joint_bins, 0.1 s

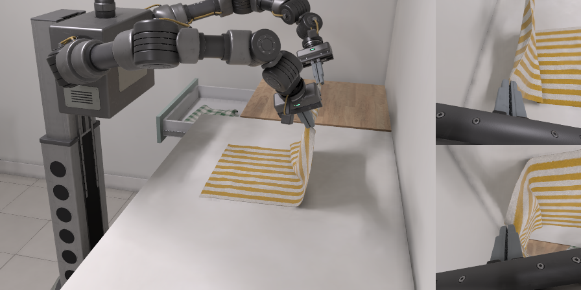R joints 112 30 -117 70 -40 32 50, 718 -192 1100, 30 54 -79, -93 -2 -37, 2. L joints 110 35 -114 74 -35 33 -128, 709 191 1101, 30 -64 -71, -93 -2 -37, 2. Torso joints 732. Base. Camera 823 -1470 1596, -24 88 -41, 96 27 1

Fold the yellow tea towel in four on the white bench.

129 132 130 136 127 124 130 2 129 131 129 136 127 124 130 0 128 128 128 128
